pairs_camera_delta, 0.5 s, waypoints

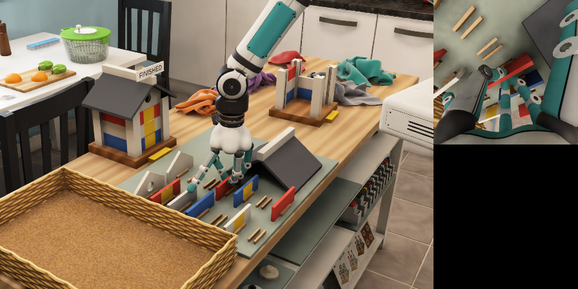R 32 83 1272, -1 89 45, 84 26 -48, 4, tips 0 -11 146, 110 -36 131, 6 8 147, -6 8 147, -112 -36 130. Base. Camera 696, 1 -89 -45

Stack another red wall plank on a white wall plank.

position x=+2 y=-43 z=-13 rotation rx=+0.0 ry=+0.7 rz=+0.3 grip=+14 thumb thumb_x=+0 thumb_y=+28 thumb_z=-22 index index_x=-11 index_y=+4 index_z=+8 middle middle_x=-16 middle_y=-21 middle_z=-20 ring ring_x=+17 ring_y=-22 ring_z=-20 little little_x=+12 little_y=+4 little_z=+10 | base forward=+0 left=+0 turn_left=+0.0
